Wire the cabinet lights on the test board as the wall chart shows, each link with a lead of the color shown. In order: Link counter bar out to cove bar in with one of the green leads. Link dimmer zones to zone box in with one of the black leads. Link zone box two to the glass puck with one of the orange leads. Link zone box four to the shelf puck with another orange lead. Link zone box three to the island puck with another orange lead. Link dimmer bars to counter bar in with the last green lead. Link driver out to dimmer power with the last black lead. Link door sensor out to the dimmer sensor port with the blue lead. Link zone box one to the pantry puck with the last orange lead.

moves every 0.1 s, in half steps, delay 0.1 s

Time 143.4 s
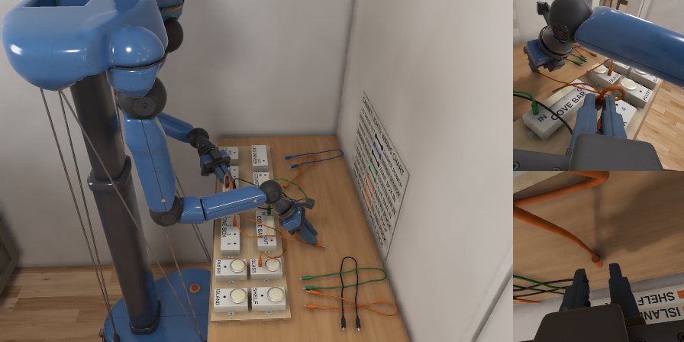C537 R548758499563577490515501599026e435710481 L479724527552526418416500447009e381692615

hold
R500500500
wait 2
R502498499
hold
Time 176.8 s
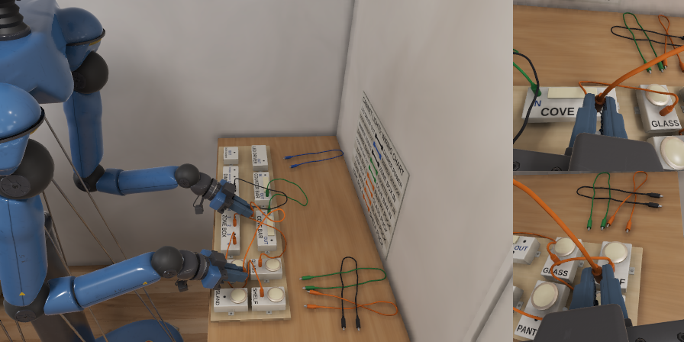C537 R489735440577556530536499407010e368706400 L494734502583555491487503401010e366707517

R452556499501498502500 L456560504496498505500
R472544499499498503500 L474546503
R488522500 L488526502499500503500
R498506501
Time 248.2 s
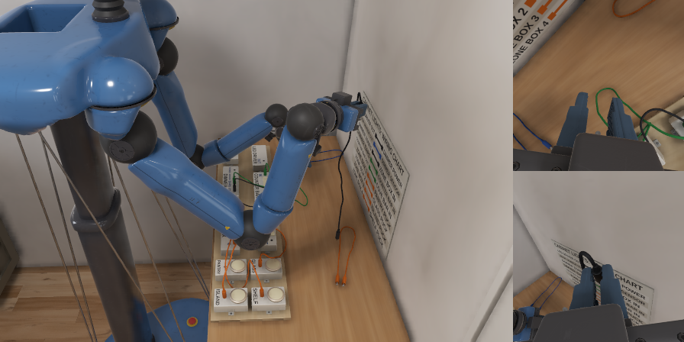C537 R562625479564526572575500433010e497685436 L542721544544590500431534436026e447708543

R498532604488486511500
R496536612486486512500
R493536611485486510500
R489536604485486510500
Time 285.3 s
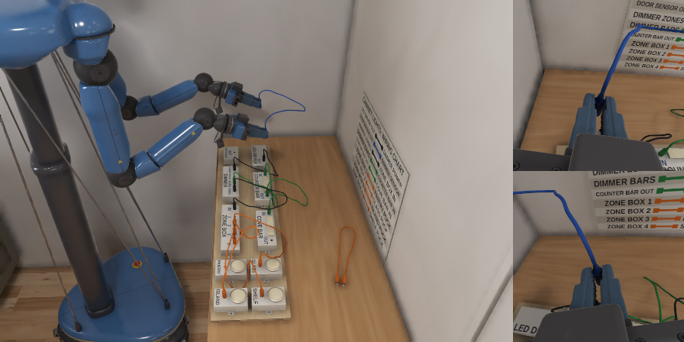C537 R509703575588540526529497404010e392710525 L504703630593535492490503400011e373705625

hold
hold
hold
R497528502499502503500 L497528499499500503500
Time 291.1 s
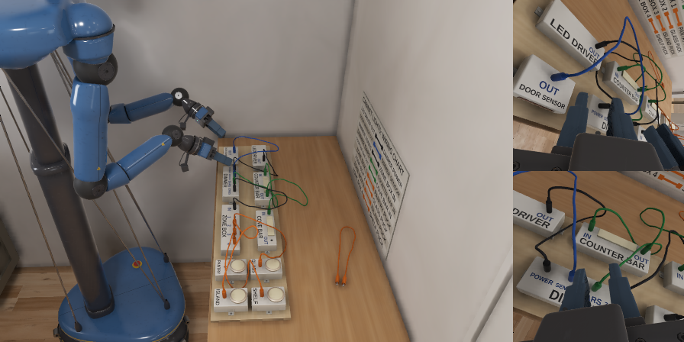C537 R475733572580558514543460419025e373706506 L467732618576554463514431429026e345710622

R562468479458502514500 L518474467455492550500
R559474479460500518500 L518476467459492555500
R556478481463498523500 L519478469463492557500
R552482483464498527500 L520482470469490560500
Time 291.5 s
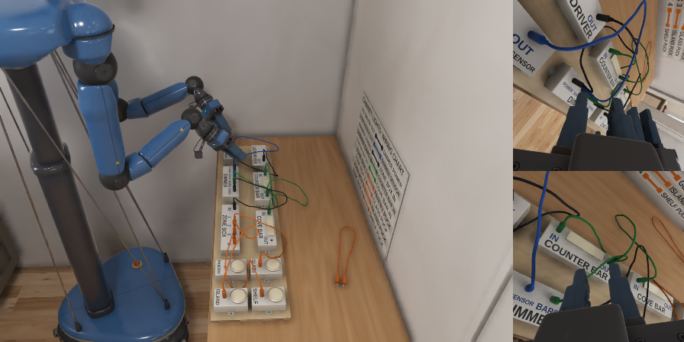C537 R490725567573568491549439437025e387710521 L472725610553564444551423461026e362708626

R545486486466494530500 L518486474476488564500
R538490490471490534500 L515488478481486565500
R530492492476488534500 L513490482489484566500
R521494493478488535500 L510492485495482565500
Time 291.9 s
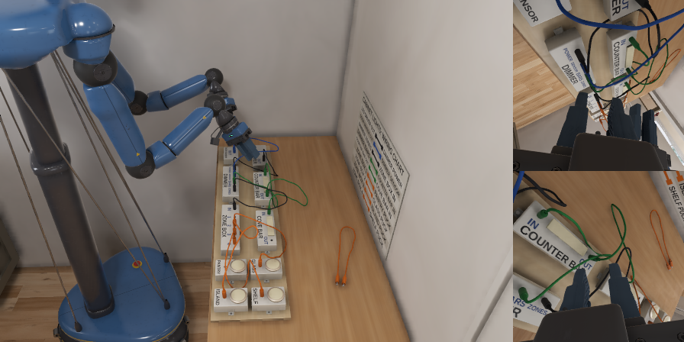C537 R499722565556580477567441456025e405708535 L476723605526573436585452480026e382702629

R511496496483488532500 L506496490498480558500
R505496497488488527500 L503498496502482549500
R501498497493492516500 L500496500503488530500
R500498500498498505500 L499496498
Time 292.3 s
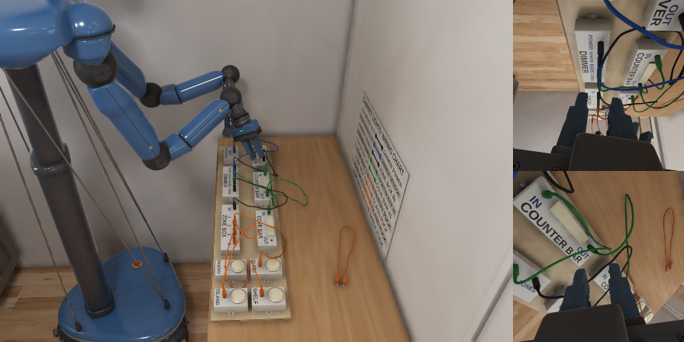C537 R502722564539587472583453469025e417704541 L477722603503578437599491493026e397693629

hold
L498500501500500500500
L500500500
R500500500
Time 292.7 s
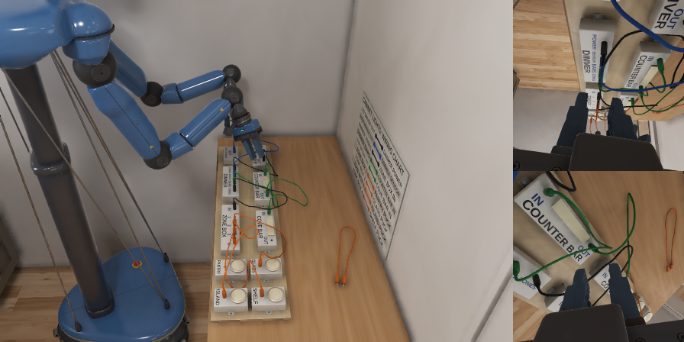C537 R502722564538588472583454469025e418704542 L477722603502578438600493494026e398692629

B502497498
B505491494
B510483490
L504502495 B514476486
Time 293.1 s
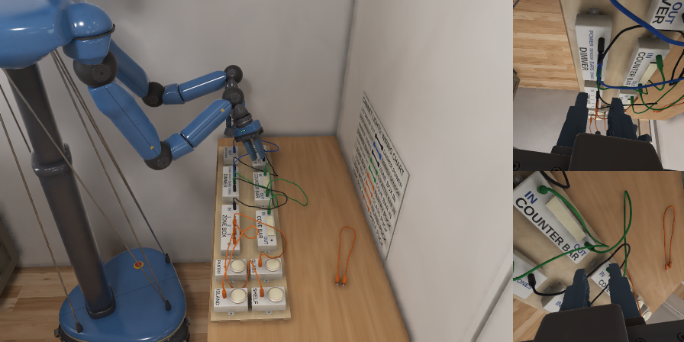C537 R504721561538588471583453468025e419704540 L479721600501578437599493493026e401692628

B518469481
B521462477
B525457474
B527453471
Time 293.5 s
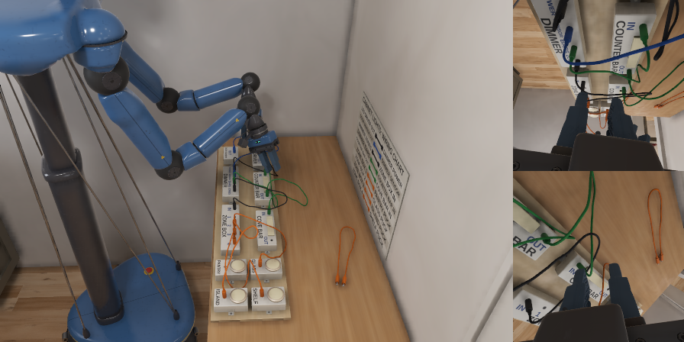C537 R518722541536588469581454463025e430704527 L496722582497578438599493487026e416692616

B529449468
B530446467
B531444466
B532443465
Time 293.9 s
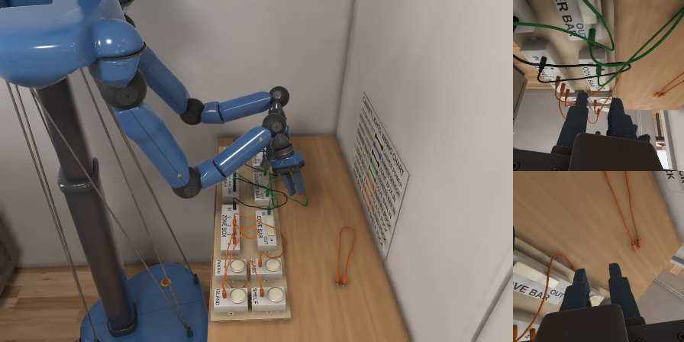C537 R536722509533588465577454455025e447704504 L518722552491578438597493477026e442692594

B532443465
B531444466
B529447468
B528450469
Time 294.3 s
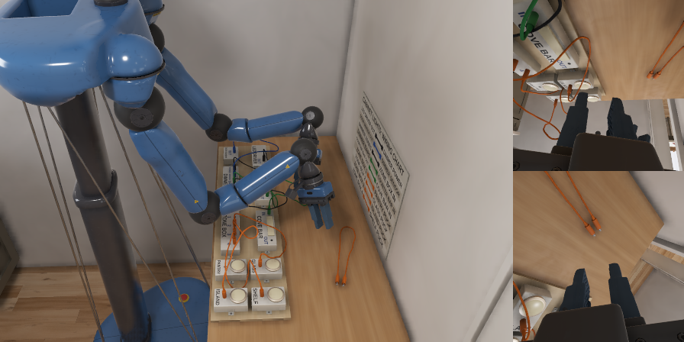C537 R552722471529588462572454447025e463704477 L539722516484578440594493467026e468692566

B526454472
B523460475
B519466479
B516472483
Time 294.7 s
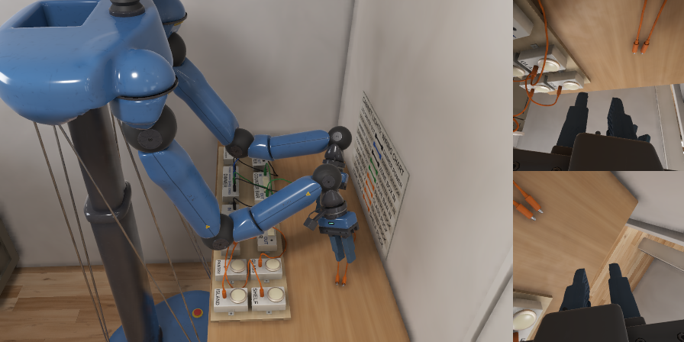C537 R562722441526588460567454441025e474704453 L552722487479578441591493459026e486692542

B512479487
B508487491
B504494496
hold
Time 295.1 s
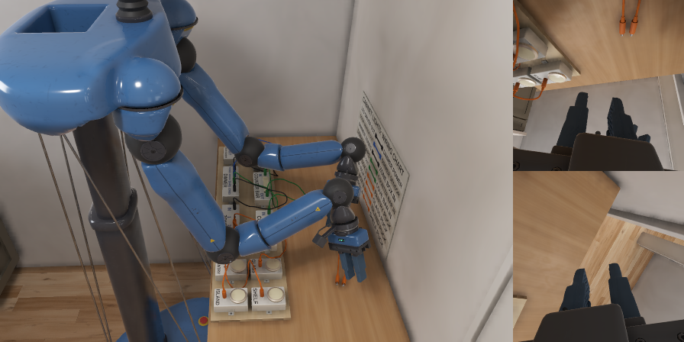C537 R565722428524588459565454439025e478704442 L557722474477578442589493456026e494692530

hold
hold
hold
hold
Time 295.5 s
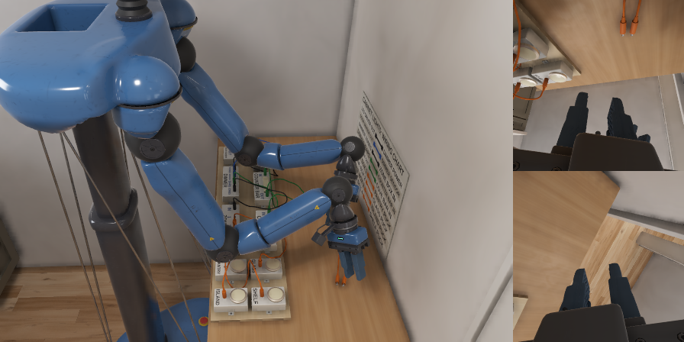C537 R564722429524588459565454439025e479704441 L557722475477578442589493456026e495692529

L510524492499496507500
L517552490501490513500
L524580485503482510500
L528602480505476504500
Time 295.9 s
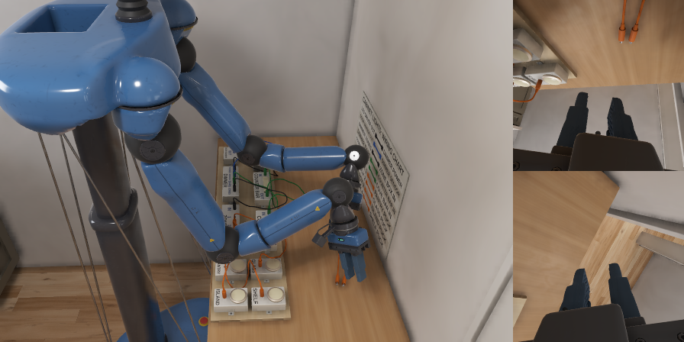C537 R564722429524588459565454439025e479704441 L559730473476577441592499461026e496691529

L521610477509476500500
L515604478511480496500
L508582482509484495500
L503558485506488494500
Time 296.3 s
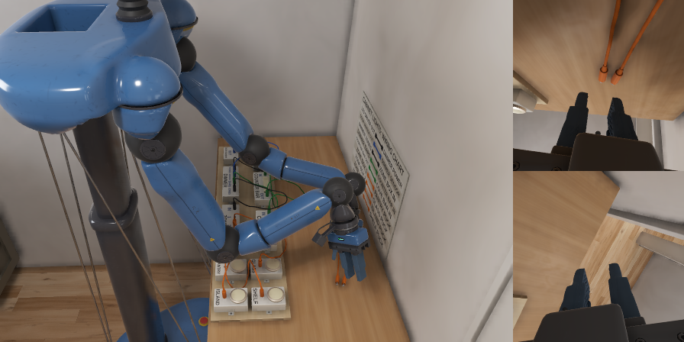C537 R564722429524588459565454439025e479704441 L564753468484580443597501476026e498689526

L501530493
hold
L498500501502500499500
hold
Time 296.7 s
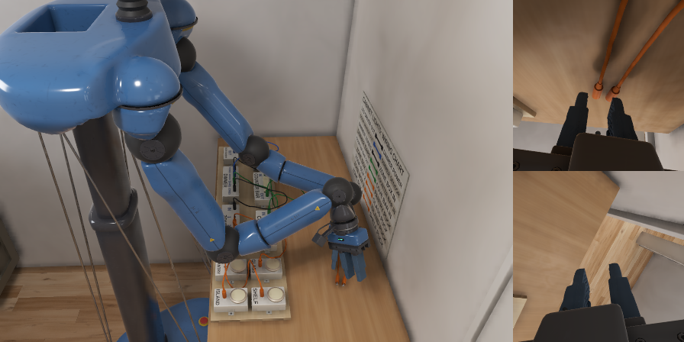C537 R564722429524588459565454439025e479704441 L564759467488582444598500479026e498688525

hold
L494510494500500500494
L488520491498500501500
L489524488
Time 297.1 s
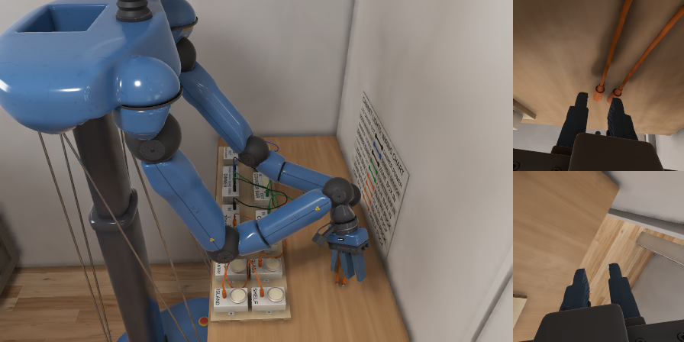C537 R564722429524588459565454439025e479704441 L563760466488582444598500479026e498688524

L495520487
L499514489
L499508494
L500504496
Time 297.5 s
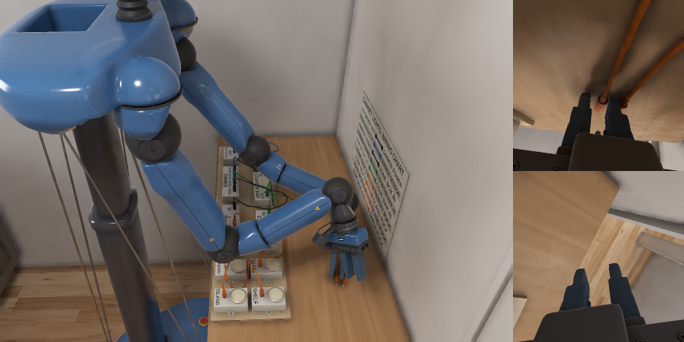C537 R564722429524588459565454439025e479704441 L562764464488582444598500479020e499687523

L498502497500500500481
hold
hold
hold
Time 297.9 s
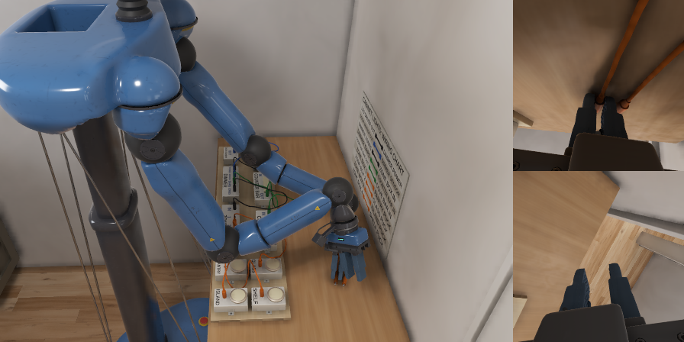C537 R564722429524588459565454439025e479704441 L562765463488582444598500479011e499687522

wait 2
R503510521506492503500 L492482511499504498500
R508524544512484509500 L480466525498508497500
R517542559515482519500 L463464544496510497500
R525556571514482529500 L447472561498508501500
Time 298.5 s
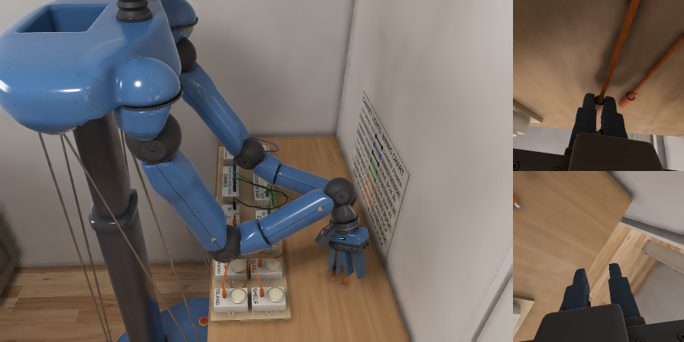C537 R566726435522591466571461442025e479704442 L559760467487582443597498476011e494691525

R524564580508480535500 L442480569503506505500
R518566586504480537500 L441488571506504506500
R503568588499480535500 L440494572509502504500
R491566583493480533500 L437498572509500504500
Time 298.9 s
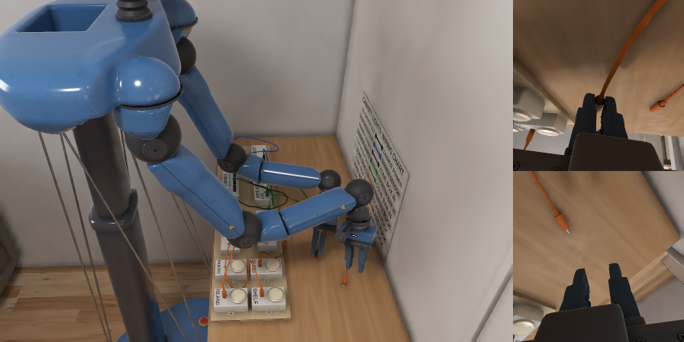C537 R570740453501596472586485452025e492697447 L546756482484583446596501472011e480701533

R489566563490480528500 L436498570511498503500
R495562540488482520500 L435500568514496501500
R496550518489488513500 L443500559515492494500
R497534504492492507500 L458500544517490489500
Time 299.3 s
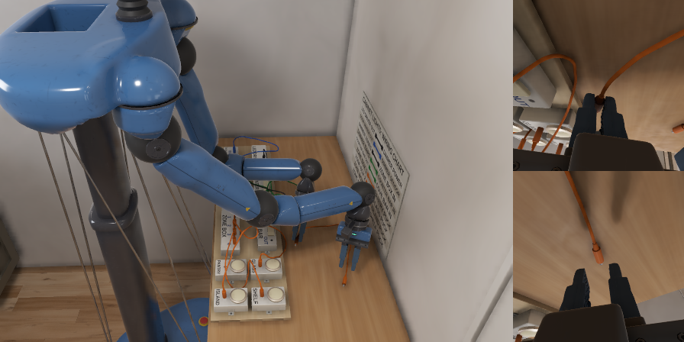C537 R569755465487592463594499465025e502688457 L532756497485587453597504475011e465707539

R499520498497494502500 L477500524511494491500
hold
hold
hold
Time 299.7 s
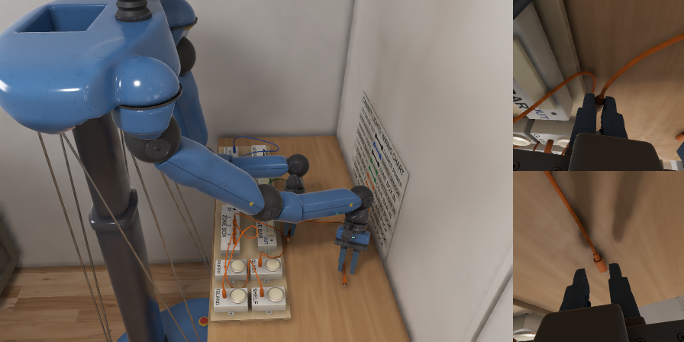C537 R569758465487591460595500468025e505685460 L528756501491591459598500479011e455709541

R501512497490486503500
R499522494482472505500
R498524492488478502500
R498522488496492500500
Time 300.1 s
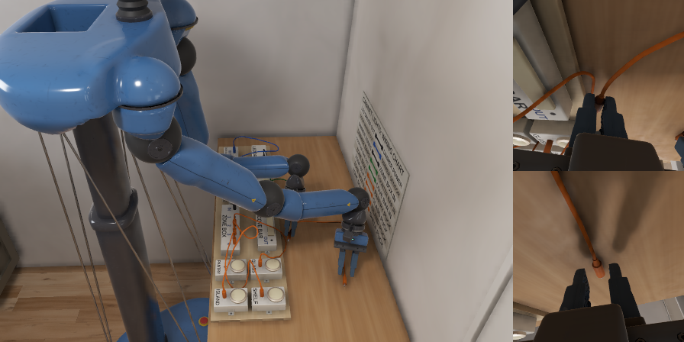C537 R569762464490587452598501481025e506683462 L528756501491591459598500479011e455709541

R498516488
R501508493
R501506497
R499502498500500500475
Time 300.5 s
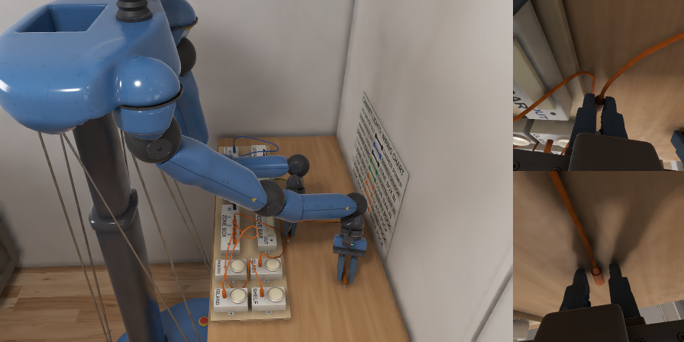C537 R568765462491587451598500482025e506682462 L528756501491591459598500479011e455709541

hold
hold
hold
hold
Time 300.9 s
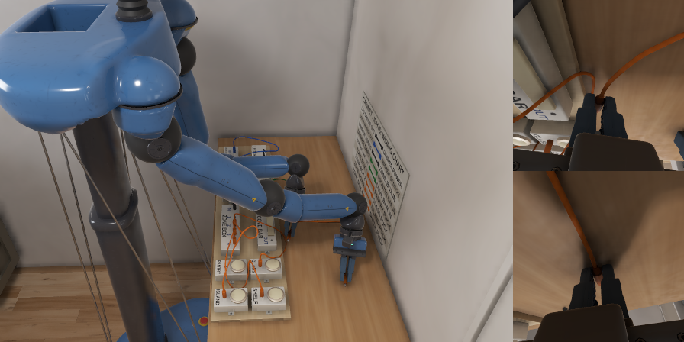C537 R568765462491587451598500482011e506683462 L528756502491590458598500479011e455709541

hold
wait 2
R503482501499510494500 L503480501499510489500
R505458502499520487500 L507458501498520476500
R508438502504526479500 L516442505499526466500
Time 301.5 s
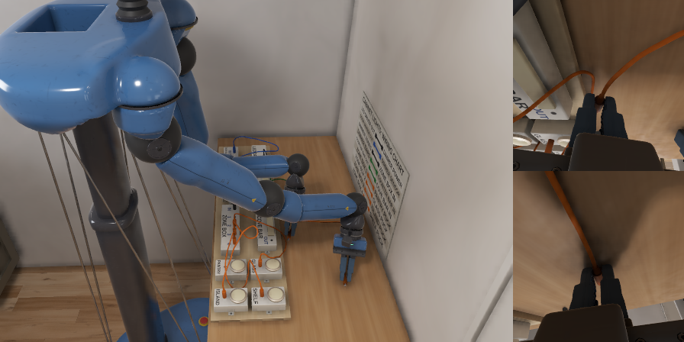C537 R569763462491587451598498479010e505683461 L528755502492591458597497476011e454709541

R509426504510528472500 L525432509500530459500
R515416510515528462500 L540424514503532452500
R521412513523526455500 L555422520508530448500
R519412514528522452500 L563424527512526443500
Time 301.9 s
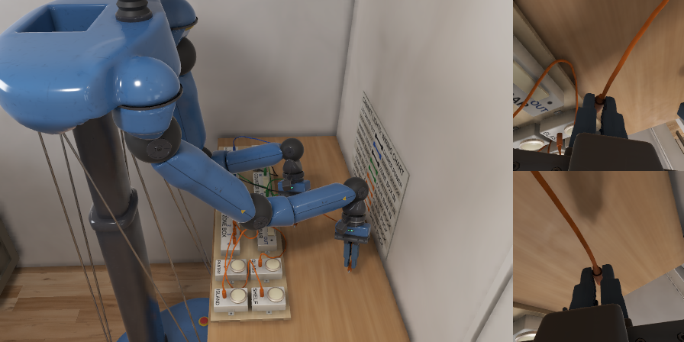C537 R571748464501591459589480459010e497692457 L534740504511590459584469455011e452709542

R512412514534520449500 L569426533517524440500
R502416515538516449500 L571428538523524442500
R492418514539512451500 L571430541529522445500
R484422513542510452500 L568434544534520447500
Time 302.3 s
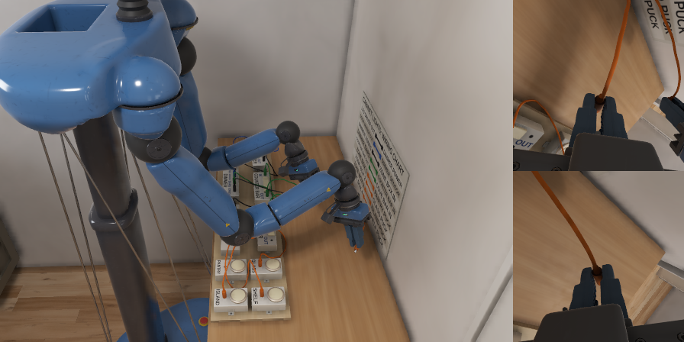C537 R574729467531593480570463439010e485700451 L549723511542583464553445435011e453709542

R484428513544508452500 L566440545538520449500
R489434513548508455500 L564448542543522453500
R495440512550508458500 L561456539546522456500
R499450510554508461500 L554466532549522461500
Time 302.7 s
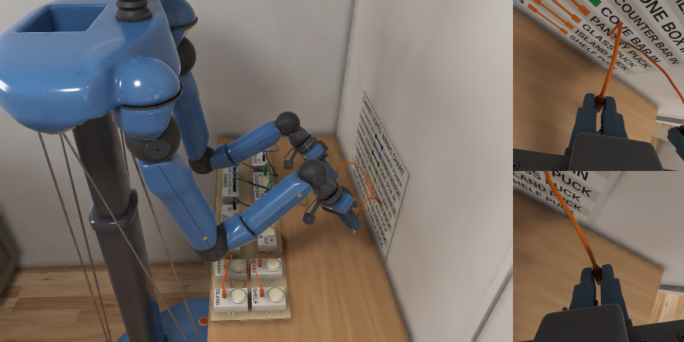C537 R570713470561579506552465422010e469707444 L564710520567571478520454414011e456709542

R499462507557510466500 L546474520551522465500
R498472501553512473500 L531482510548522471500
R497484495546510479500 L515492503543520478500
R498492497532508487500 L504498500529514486500
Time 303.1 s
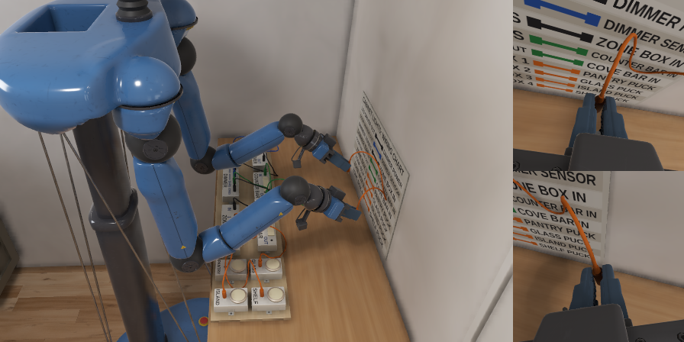C537 R570705471578557526541485410010e454709438 L573704525581558488497483402011e457709542

hold
R500500500 L500500500502500499500
hold
hold
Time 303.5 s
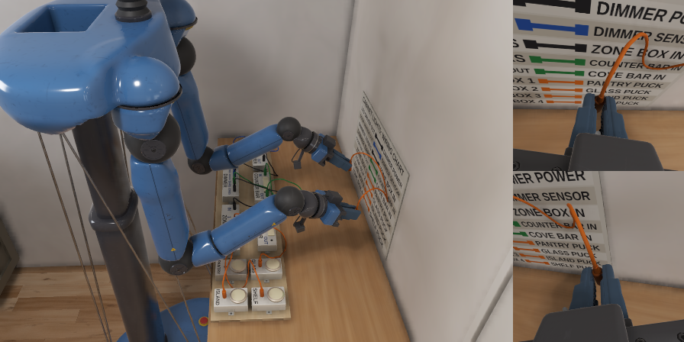C537 R570703470583545531536499407010e449710437 L575703526584553491489501401010e455709542

B495500500
B484500500
B471501500
B459501500
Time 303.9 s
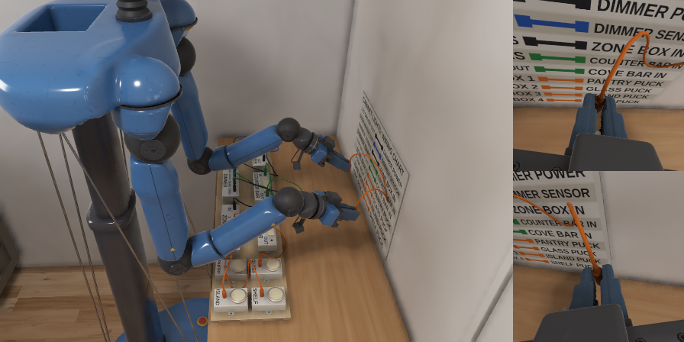C537 R568704470583546531536499407010e447710436 L573704526584554491489501401010e452709542

B449500500
R487492501 B443500500
B440501500
B440500501
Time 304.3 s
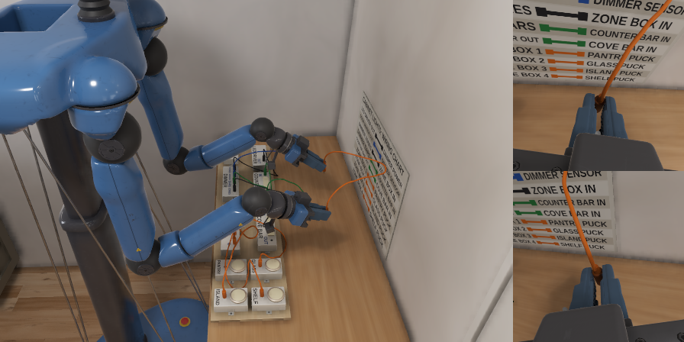C537 R545703470583545531536499407010e425710436 L550703525584553491489501401010e431709541

B445500501
B452500500
B462501500
B474500500
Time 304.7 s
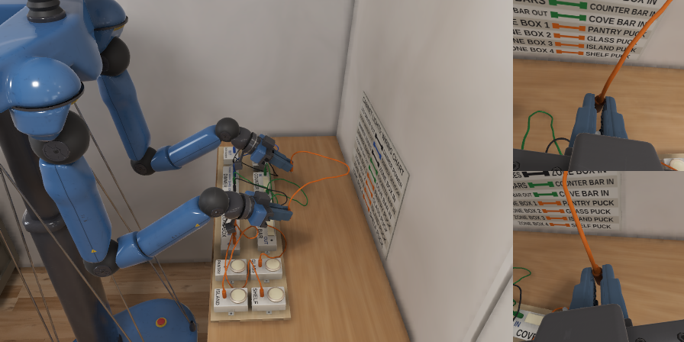C537 R520703469583545531536499407010e401710435 L525703524584553491489501401010e406709540

B487500500
hold
hold
hold
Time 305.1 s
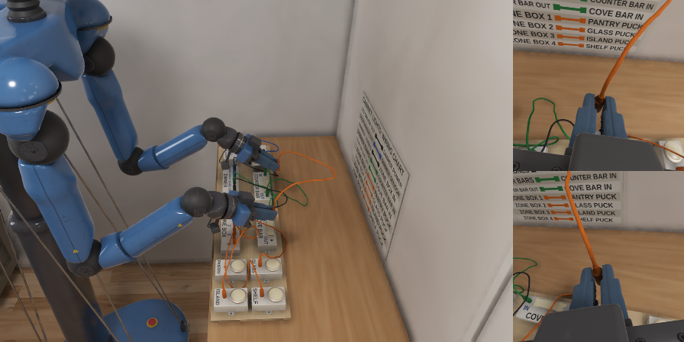C537 R512703469583545532536499407010e393710435 L517703524585553491489501401010e399709540

hold
hold
hold
hold
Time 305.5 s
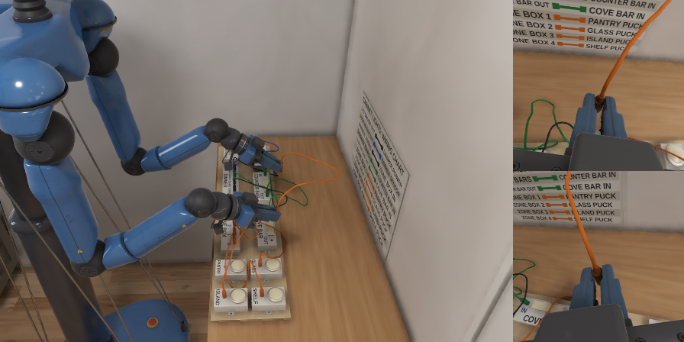C537 R514704469583546532536499407010e394710435 L519704524584553491489501401010e399709540

hold
hold
hold
hold
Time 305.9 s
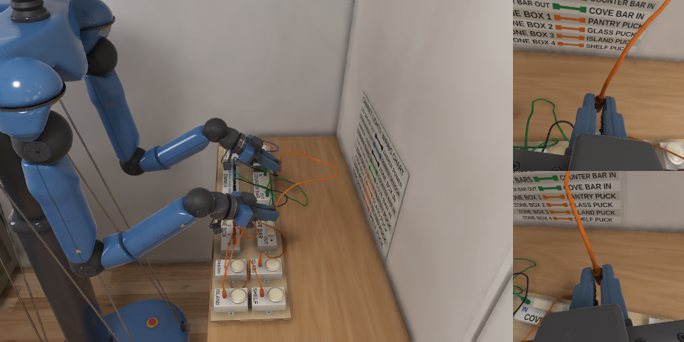C537 R514704469583546532536499407010e394710435 L519704524584553491489501401010e399709540

R480520497501500497500 L496518500
R462544494502502495500 L491540500501498502500
R438560491 L481558499500498504500
R418568488 L469570497
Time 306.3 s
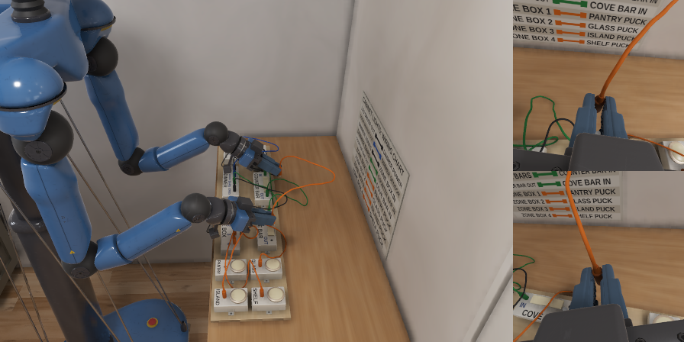C537 R510709468584544531535499406010e387710433 L518708524584554492490501401010e397709540

R405570486500498500500 L451574498
R401570486499498503500 L436570499501500502500
R400570485498498505500 L426564498
R403570485498498508500 L423558497
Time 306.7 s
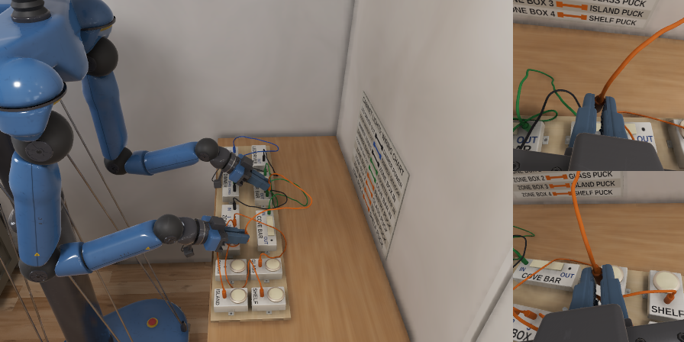C537 R493722466584544532536499407010e364705427 L510722524583555492490501400010e383710543

R405574486498498508500 L421558498500502500500
R417574491499498507500 L424558499501504502500
R464564506500498504500 L436556499499504503500
R516552521500498500500 L448554497499504503500
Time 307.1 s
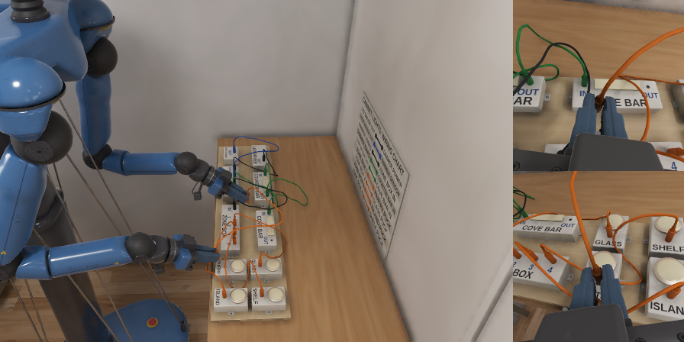C537 R469740462581549532537500407010e347697421 L491737523582556491489501401011e365707547

R545530523500498500500 L465546499499502503500
R547510519499500503500 L482534501
R529502511 L493520499
L496506500
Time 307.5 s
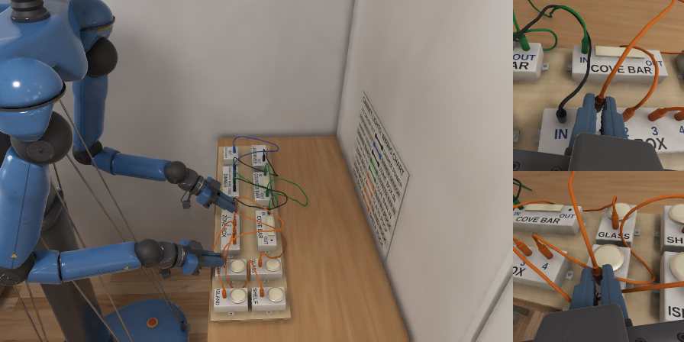C537 R476747467580550533538500408010e355702422 L482747523581557490487500401011e358705550

hold
hold
R500498500
hold
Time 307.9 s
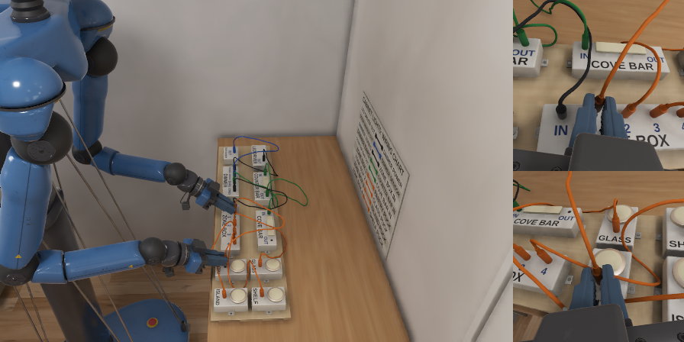C537 R477747467580550533538500407010e356702422 L481748523581557490487500401011e357705550

hold
R503498501
hold
hold
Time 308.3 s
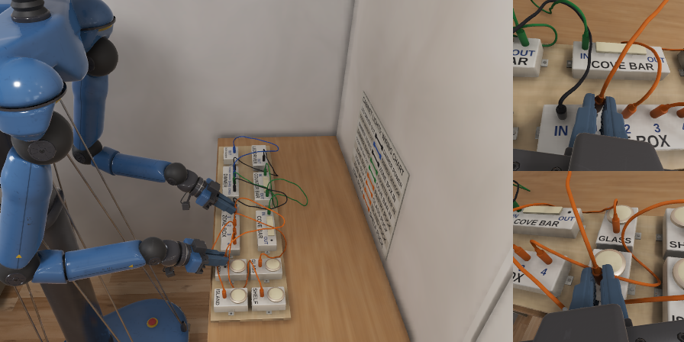C537 R477747467580550533538500407010e356702422 L482748523581557490487500401011e357705550

hold
hold
hold
hold
